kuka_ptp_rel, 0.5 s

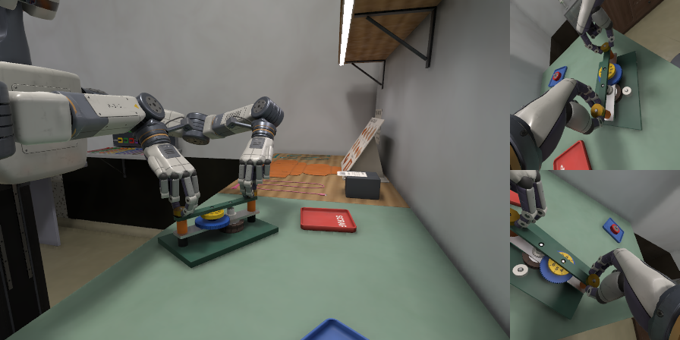R joints 86 25 -89 114 52 -107 113, 512 -71 921, 0 0 -100, 87 -50 0, 23, tips 16 28 124, 24 64 126, 7 67 125, -10 41 63, -21 40 58. L joints 74 24 -62 63 100 -84 -61, 627 89 921, 0 0 -100, 9 100 0, 24, tips 15 -27 124, 24 -65 125, 6 -67 125, -10 -40 63, -21 -39 57. Torso joints 638. Base. Camera 781 -603 1121, -20 96 -20, 98 20 0

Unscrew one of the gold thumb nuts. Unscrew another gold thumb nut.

R: PTP_REL {A1 3.92, A2 15.14, A3 -3.89, A4 5.61, A5 3.07, A6 36.65, A7 -46.54}
R: GRIP(7.2)
R: SET_thumb({thumb_x -0.3, thumb_y 3.9, thumb_z -1.6})
R: SET_index({index_x 0.3, index_y -2.0, index_z -0.3})
R: SET_middle({middle_x -0.4, middle_y -2.1, middle_z -0.9})
R: SET_ring({ring_x 0.1, ring_y 0.6, ring_z -4.2})
R: SET_little({little_x -0.5, little_y 0.6, little_z -3.8})
L: PTP_REL {A1 -1.42, A2 9.26, A3 -5.10, A4 24.70, A5 -28.43, A6 16.52, A7 65.60}
L: GRIP(8.9)
L: SET_thumb({thumb_x -0.1, thumb_y -1.0, thumb_z 0.2})
L: SET_index({index_x 0.4, index_y 1.6, index_z -0.3})
L: SET_middle({middle_x 0.0, middle_y 3.3, middle_z -0.2})
L: SET_ring({ring_x 0.1, ring_y 0.0, ring_z -4.3})
L: SET_little({little_x 0.2, little_y -0.4, little_z -2.7})
SET_torso({t1 -2.9})
